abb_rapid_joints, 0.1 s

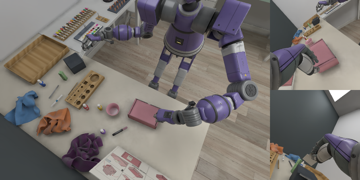R joints 0 11 59 99 124 -36 -95, 325 -570 938, 84 -28 -47, 45 -13 88, 0, tips 15 41 123, 24 52 125, 6 52 125, -10 43 56. L joints 76 43 -58 91 90 -67 -46, 502 122 902, 0 0 -100, -16 99 0, 14, tips 15 -32 124, 23 -61 126, 6 -61 125, -10 -40 66. Torso joints 456. Base. Camera 789 129 1700, -41 -26 -88, -51 86 -2
T_ROB_R: MoveAbsJ [-0.5,10.8,59.3,98.9,124.2,-36.3,-95.0], vmax, fine, tool0;
T_ROB_R: g_MoveTo 0.0;
T_ROB_R: Set_thumb [15.1,40.7,123.5];
T_ROB_R: Set_index [24.0,52.1,125.1];
T_ROB_R: Set_middle [5.6,51.6,124.7];
T_ROB_R: Set_ring [-10.0,43.0,56.1];
T_ROB_L: MoveAbsJ [75.8,43.4,-57.9,91.0,89.8,-67.3,-45.9], vmax, fine, tool0;
T_ROB_L: g_MoveTo 13.6;
T_ROB_L: Set_thumb [15.2,-32.3,124.4];
T_ROB_L: Set_index [23.5,-60.8,125.6];
T_ROB_L: Set_middle [6.3,-60.9,125.3];
T_ROB_L: Set_ring [-9.9,-40.4,66.1];
Set_torso [456.1];
Set_base [0.0,0.0,0.0];

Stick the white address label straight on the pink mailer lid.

T_ROB_R: MoveAbsJ [-0.5,10.7,53.0,104.2,119.2,-30.8,-91.8], vmax, fine, tool0;
T_ROB_R: Set_thumb [16.1,46.2,121.4];
T_ROB_R: Set_index [22.5,47.6,123.0];
T_ROB_R: Set_middle [5.6,49.5,123.7];
T_ROB_R: Set_ring [-9.9,43.1,56.1];
T_ROB_L: Set_thumb [15.0,-32.5,124.7];
T_ROB_L: Set_index [23.4,-60.8,125.7];
T_ROB_L: Set_middle [6.2,-61.1,125.4];
T_ROB_L: Set_ring [-10.0,-40.3,66.0];
Set_base [0.1,0.0,0.0];
